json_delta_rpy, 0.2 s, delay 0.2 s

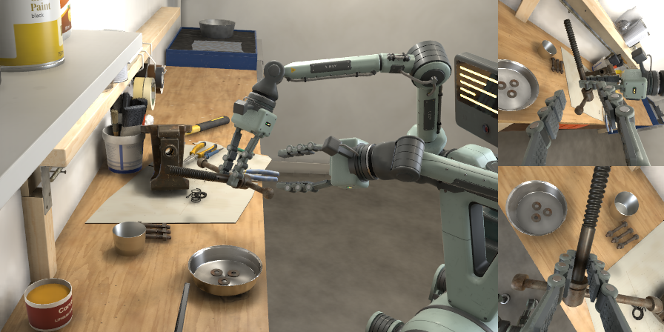R 627 -389 161, 48 -2 -87, 2 -100 3, 19. L 646 -208 242, 14 -92 -35, -39 -38 84, 50. Camera 1445 455 678, -67 -64 -39, -71 71 5

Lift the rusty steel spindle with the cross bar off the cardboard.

{"right": {"position": {"x": 2.3, "y": 13.9, "z": 7.0}, "rotation": {"roll": 0.6, "pitch": -2.3, "yaw": 7.8}, "grip": 0.00}}
